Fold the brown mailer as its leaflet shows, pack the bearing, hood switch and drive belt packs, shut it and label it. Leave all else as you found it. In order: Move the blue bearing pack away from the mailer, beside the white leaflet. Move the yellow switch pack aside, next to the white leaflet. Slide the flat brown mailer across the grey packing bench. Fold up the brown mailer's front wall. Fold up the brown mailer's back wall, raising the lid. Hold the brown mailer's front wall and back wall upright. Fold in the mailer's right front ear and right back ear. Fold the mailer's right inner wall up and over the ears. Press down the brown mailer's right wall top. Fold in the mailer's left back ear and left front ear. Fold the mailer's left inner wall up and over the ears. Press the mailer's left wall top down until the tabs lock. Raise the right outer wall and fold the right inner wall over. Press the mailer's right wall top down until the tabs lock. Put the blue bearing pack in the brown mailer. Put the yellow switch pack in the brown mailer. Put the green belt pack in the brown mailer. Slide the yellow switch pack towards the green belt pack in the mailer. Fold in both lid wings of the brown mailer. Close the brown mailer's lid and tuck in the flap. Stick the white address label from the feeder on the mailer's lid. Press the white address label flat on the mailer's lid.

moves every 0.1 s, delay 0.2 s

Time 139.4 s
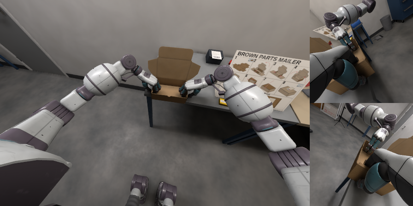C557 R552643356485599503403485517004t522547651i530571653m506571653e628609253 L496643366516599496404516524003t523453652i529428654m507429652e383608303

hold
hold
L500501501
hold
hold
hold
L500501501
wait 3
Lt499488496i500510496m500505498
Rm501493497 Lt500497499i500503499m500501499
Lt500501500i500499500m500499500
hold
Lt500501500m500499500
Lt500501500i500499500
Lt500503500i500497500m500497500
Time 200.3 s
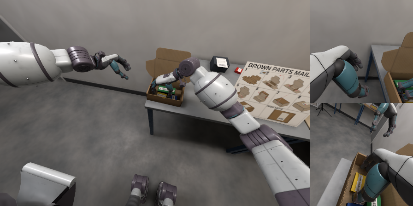C557 R510634357497600492407500537084t522506653i530609654m506612654e610610274 L455611380558582501501500400064t522484653i530401654m506400654e337539282

R543470495498519502500
R554478491497527503500
R560483489497533503500
R562486488496536504500
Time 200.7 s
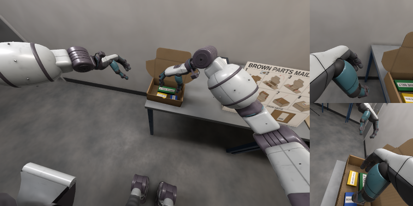C557 R524619356493599491416499554084t522506653i530609654m506610655e619604271 L455611380558582500501500400064t522484653i530401654m506400654e337539282

R560488489497537506500
R551491491498534509500
R540495493498531510500
R534498495499531512500
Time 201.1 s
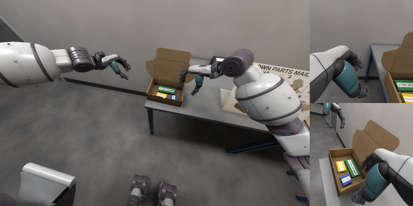C557 R550613352481598494456497590084t522506653i530609654m506610655e635602251 L455611380558582501501500400064t522484653i530401654m506400654e337539282

R532499495500532514500
R532500494500532515500
R532500494501533515500
R532500494501533515500
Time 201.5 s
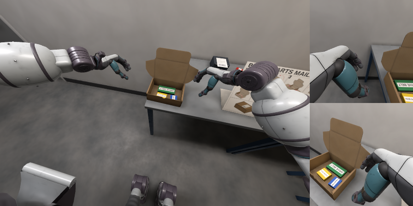C557 R564611350461592506503495600084t522506653i530609654m506610655e641604231 L455611380558582500501500400064t522484653i530401654m506400654e337539282

R528500494500531514500
R517501497500519508500
R505502500500507502500
hold
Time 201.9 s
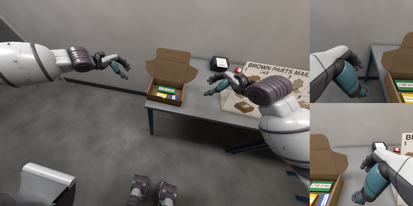C557 R575610348450583525544499590084t522506653i530609654m506610655e639610215 L455611380558582501501500400064t522484653i530401654m506400654e336539282

hold
hold
hold
R505501513504509504500t500504500i500495500m500496500 L504500514502491495500e503510505
R510502526508518507500t500507500i500494500m500493500 L508501529503482490500e509519514
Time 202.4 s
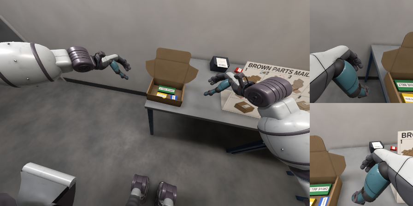C557 R576610348450582529550500587084t522506653i530609654m506610655e638612214 L455611380558582500501500400064t522484653i530401654m506400654e337539282

R512504533510522509500t500505500i500494500m500495500 L511504536504478488500e512521520
R513503537511525509500t500505500i500494500m500495500 L512502539505475486500e516522524
R513504538512527509500t500504500m500495500 L514502540506473485500e521526529
R510503538513527509500t500504500m500496500 L516501539507473485500
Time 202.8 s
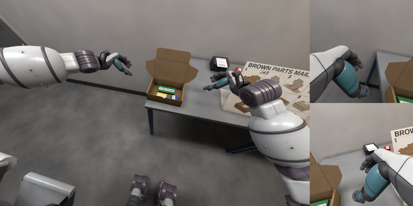C557 R580610358451574546567497575073t522511653i530604654m506604655e629621216 L458611390565575516522502402064t522484653i530400654m506400654e340544287

R505504537512526509500i500498500m500499500 L519502536506475486500
R493503529509520507500t500499500i500500501m500499500e440527526 L523501522504481490500
R479502516505512503500t499500500e456517519 L527501504503489495500
R480500506503505501500t500501500 L521500495502495498500
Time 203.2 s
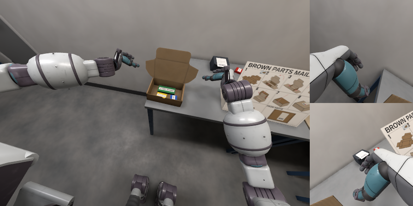C557 R585611375465558574590499544064t522515653i530599654m506600655e603638226 L465610408567558546556501417064t522484653i530400654m506400654e350556300

R490499501t500502500
Ri500500499 L502499498
hold
hold
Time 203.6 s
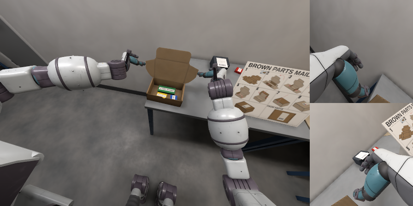C557 R579611380471553580594500534064t521516653i530600655m506599655e591643231 L472610409565553555564500424064t522484653i530400654m506400654e356562306

L500501501
R498500499 L501500499
R493499495 L505500493
R488499491 L507500489
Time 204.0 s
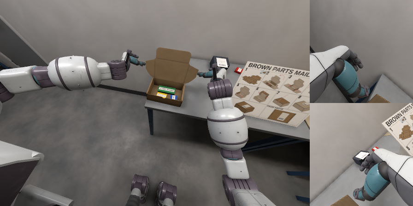C557 R579611380471553580594500534063t522516653i530600654m506599655e591643231 L473610409565553555564500424064t522484653i530400654m506400654e356562306

R489498487 L504499486
R489497484e497503491 L501498485e496496496
R485497483t500498500e495503491 L502498482e495496496
R480497484t500495500e492504493 L505497479t500503500e497498497
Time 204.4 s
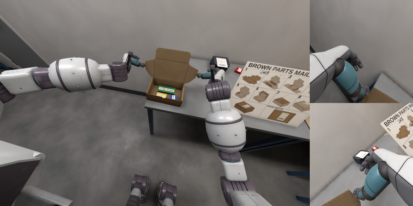C557 R575610376471553580594500534061t521518653i530600654m506599655e589644229 L474610405565553555564500424062t522483653i530400654m506400654e356563305

R475499487500498500500t502492501 L512498477500501500500t501506500
R471501490500494500500t504488501 L517498477500503500500t502511501
R474503495500488501500t503488501 L518502479500505500500t502513501
R480503500500481501500t502492500e532489490 L517504483500509500500t501510500
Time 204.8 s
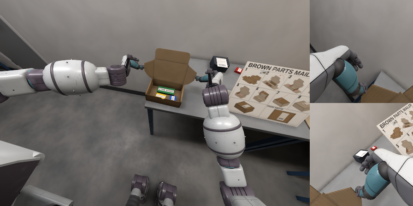C557 R569609369470553580593500536056t520523653i530600654m506599655e587646225 L475609397565553554564500423055t520475653i530400654m506400654e354562304

R484501505501473501500t501494500e554477493 L516503489500516499500t501507500
R487499509502468502500e566467499 L515501495500522498500
R488498511502467502500t500496500e570459506 L514499500500526498500t501503500
R488497512502468503500e567452513 L513499503500528498500t501502500
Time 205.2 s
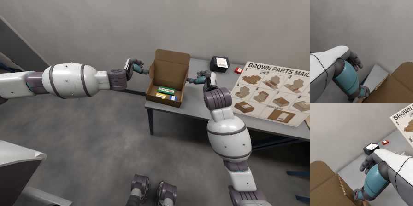C557 R558610368450552569581500559064t522515653i530600654m506599655e598641222 L483610389573553544552500415066t521486653i530400654m506400654e353562302

R489497511502471503500t501499500 L512498504501526498500t502501500
R490498510501474503500 L511498503500523497500
R492499509501478502500t501501500 L511499502500522497500t502500500
R497498506501487502500 L511499502500519498500
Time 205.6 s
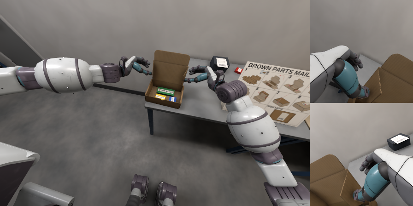C557 R551610372422549540545500589067t521512653i530600654m506599655e625623227 L489609388585551514516500401066t521487653i530400654m506400654e350556301

Rt501502500 L510499502500516498500t501499500
Rt501503500 L510498502500515499500t501499500
Rt501503500 L509499501500514499500t501498500
Rt501503500 L505500501500508500500
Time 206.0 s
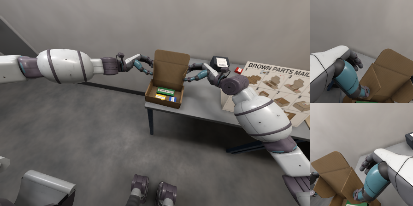C557 R548609373415547523526500597066t521513653i530600654m506599655e634612233 L494609388587547488487500401066t522486653i530400654m506400654e354548307

hold
L500500500500500500500t500498500
Rt500502500
L500500500
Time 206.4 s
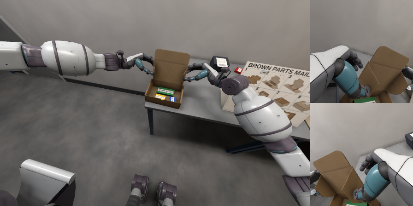C557 R548609373415547523526500597064t522515653i530600654m506599655e634612233 L496609388585547477474500403065t522485653i530400654m506400654e358540313

hold
hold
L501500500t500498501
hold
hold
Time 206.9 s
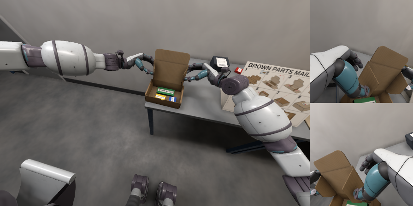C557 R548609373415547523526500597063t521516653i530600654m506599655e634612233 L496609388585547477474500403063t522484653i530400654m506400654e359540314

L501500500t500499500
Rt500502500
R495500496t500504500i500496500m500496500 L500500496t500496499i500504500m500504500
R489499490500501500500t500505500i500495500m500495500 L500499490500501500500t500495499i500505500m500505500
R486498490t500505500i500495500m500495500 L501498488i500505500m500505500
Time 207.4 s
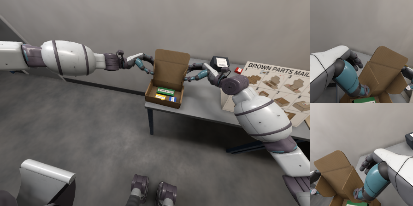C557 R548609373415547523526500597063t521517653i530600654m506599655e634612233 L496609388585547477474500403062t521483654i530400654m506400654e359540314

R487499494500501501500t501504500i500496500m500495500 L505498491500501499500t500496500i500505500m500505500
R489501499501501502500t501504500i500496500m500495500 L507501495499500498500i500505500m500505500
R491502502501500503500t501498500i500496500m500495500 L508502497499500497500t501502500i500505500m500505500
R492502502501500503500i500496500m500495500 L508501497499500497500i500505500m500505500
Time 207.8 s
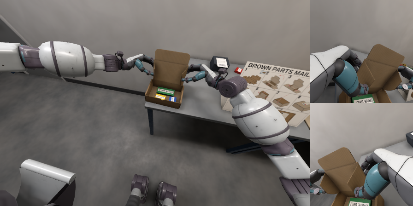C557 R544608370415546524527500596051t521522653i530594654m506593655e632615232 L497608384585546476473500404051t521478653i530406655m506406654e358540313

R493501502501500504500i500496500m500495500 L508501498499500496500i500505500m500505500
R494501502501500504500i500496500m500495500 L507500498499500496500i500499500m500505500
R494502503501500503500i500496500m500495500 L507501499499500497500m500505500
R494501504501500503500i500496500m500495500 L507501501499500497500m500505500e501517498
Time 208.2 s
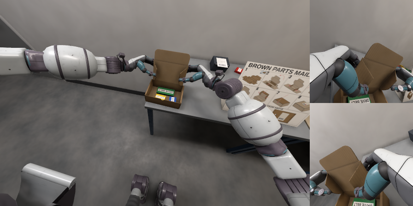C557 R540609370413542525527500596047t521521653i530589654m506587655e629618232 L500608382587542475472500404047t521479653i530412655m506413654e358545312

R495501504501500504500i500496500m500495500 L506502501499499496500t501494500i500504500m500501500e501520497
R497502503501501504500i500496500m500495500 L503502501499499496500t501492499i500505499e500516497
R498502502i500496500m500499500 L502501500499500497500i500506499m500500499
R498501500500500501500t500507500i500498500m500498499 L501500500500500498500t500494500m500502500
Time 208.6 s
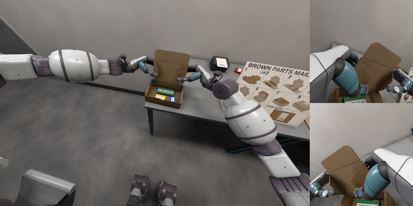C557 R538609372410537525527500596042t521520653i530584654m506581655e627620232 L503609382589537474473500404045t521479653i530411655m506418655e359551312

Rt500517498i500494498m500496498 Li500503500m500502500
Rt501526495i500488496m500493497 Lt501495500i500503500m500502500
Rt502522495i500487496m500492497 Lt501493499i500505499m500503499
Rt502516496i500485496m501489497 Lt501493499i500505499m500504499
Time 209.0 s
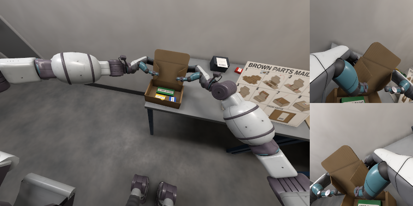C557 R537609372410535525527500596035t521525653i530581654m506578654e626620232 L504609382590535474473500404036t521474653i530416654m506418654e359554311

Rt501509498i500487497m500493499 L500500500t500494499i500505499
Rt500507499i499489498m500495500 Lt500494500i500504500m500503500
Rt500510498i499490497m500495499 Lt500493499i500504500m500503500
Rt500512497i499489497m500494499 Lt500492499i500505500m500504500
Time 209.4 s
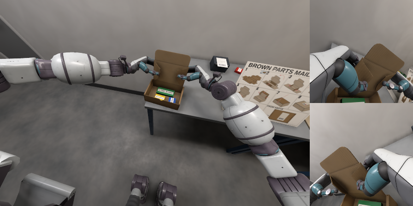C557 R537609372410535525527500596005t523543650i530569651m506568651e626621232 L504609382590534474473500404028t522469652i530420653m506422654e359554311

Rt501514496i500489496m500493498 Lt501491498i500506499m500505499
Ri500488496m501493498 Lt501491498i500507498m500505498
Rt501516496i500488496m501492498 Lt501491498i500507498m500505498
R500500500i500488496m501492497 Lt500492499i500507499m500505499
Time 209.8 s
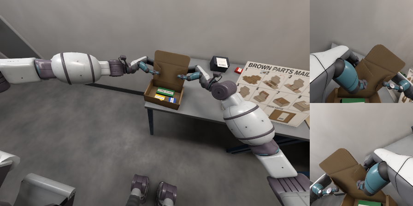C557 R537609372410535525527500596003t522542651i529567652m506565652e626621232 L504609382590534475473500404019t522464652i530424654m506425654e359554311

Rt500518495i500487496m500491497 Lt500493499i500506499
Lt500492498i500507498m500504499
Lt500491498i500508498m500505499
Lt501491497m500505499
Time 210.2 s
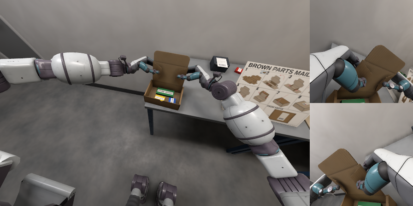C557 R537609372410535525527500596003t522542652i529566653m506564653e626621232 L504609382590534475473500404008t522458651i530429653m506430652e359554311

Rm501491495 Lt501489497i499508498
Lt501487496i499509497m500505499
Rt500514496i500491496m501493496 Lt501490497i500507498m500504499
Rt500505499i500497499m500498499 Lt500497499i501502499m500501499
Rt500499500i500501500m500501500 Lt500501500i501499500m500499500
L501500499i500499500
Ri500501500m500501500 Lt500501500i500499500m500499500
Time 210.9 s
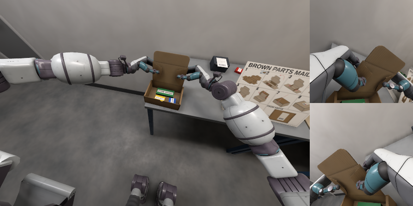C557 R537609372410535525527500596004t522540652i530566654m505564654e626620232 L504609382590534475473500404005t522457652i530431653m505433653e359554311

Rt500499500i500501500m500501500 Li500499500m500498500
Rt500497500i500503500m500503500 Lt500503500i500497500m500496500
Rt500493500i500510500m500509500 Lt500508500i500490500m500491500
Rt499489500i499514500m500514499 Lt500515501i500484501m500485501
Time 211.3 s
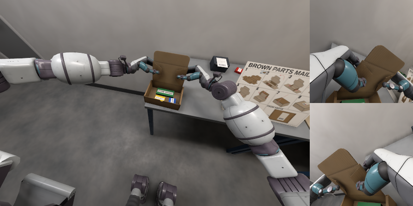C557 R537609372410535525527500596008t522538652i530568654m505566654e626620232 L504609382590534474473500404009t522459652i530429653m505430653e359554311

Rt499486500i499518499m501513499 Lt500520501i499480500m500485501
Rt500483500i500514500m500515500 Lt500522500i499484500m500485501
Rt500482500i501511501m500514501 Lt500521499i500490500m500487500
Rt500483499i501509501m500514501 Lt500519499i500493501m500488501
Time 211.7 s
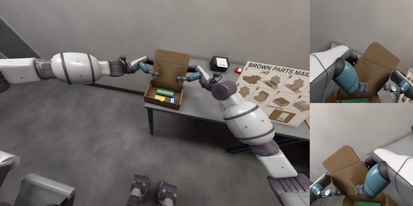C557 R537609372410535525527500596038t521525653i529585653m506580653e626621232 L504609382590534474473500404045t521477653i530409654m505414654e359554311

Rt500484499i500509501m500512501 Lt500515499i500494501m500490500
Rt501486498i500509500m500510500 Lt500500501
Rt500496500 Lt500491502
Rt500506501 Lt500488501
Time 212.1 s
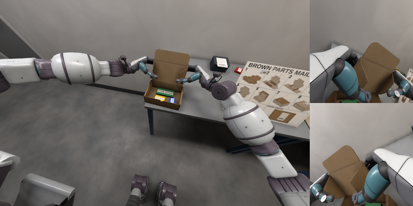C557 R537609372410535525527500596074t521503652i530598655m506598655e626621232 L504609382590534474473500404080t521500652i530399655m505399654e359554311

Rt500511502 Lt500490500
Rt500509501 Lt500494500
Rt500507501 Lt500499500
Rt500505500
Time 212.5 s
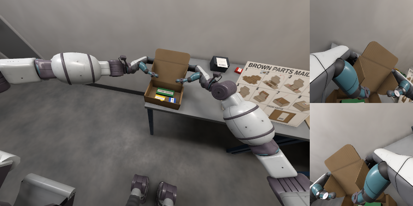C557 R537609372410535525527500596075t521507653i530602654m505602654e626621232 L504609382590534474473500404069t522487653i530398655m505398654e359554311

hold
R500500499t500502500 L499500499
R499500494 L496500495
R499500487500501499500t500500501 L492500490500501502500
